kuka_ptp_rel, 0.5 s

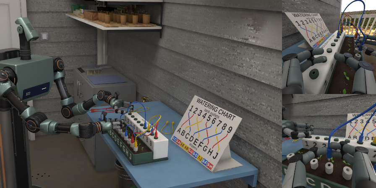R joints 41 -8 56 80 -63 5, 711 49 135, 40 92 0, 92 -40 5, 6, tips 0 -12 128, 12 9 130, -12 12 130. L joints 16 1 108 24 -47 65, 689 174 153, 94 -29 -19, -31 -95 -10, 23, tips 0 20 129, 12 -20 130, -12 -20 130. Torso joints 659. Base. Camera 1648 -1548 842, -44 85 -28, 89 46 2

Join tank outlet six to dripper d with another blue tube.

R: PTP_REL {A1 -0.05, A2 -0.06, A3 0.12, A4 -0.12, A5 0.01, A6 0.08}
R: GRIP(0.0)
L: PTP_REL {A1 -0.89, A2 1.15, A3 1.40, A4 0.56, A5 -0.28, A6 0.79}
L: GRIP(23.0)
